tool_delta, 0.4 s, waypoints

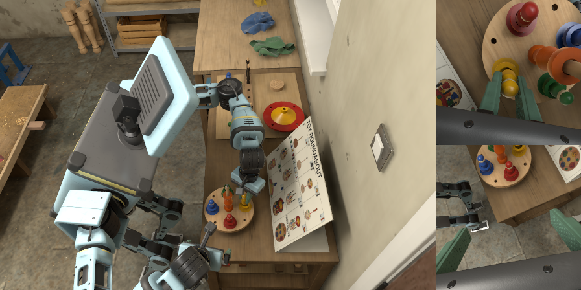R -87 935 362, 12 84 53, 97 1 -23, 110. L 29 1080 603, -11 98 -14, -79 -1 61, 19. Base. Camera 1190, -5 78 62, 100 6 0

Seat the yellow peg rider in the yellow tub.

L496498509500500500481 B500500500
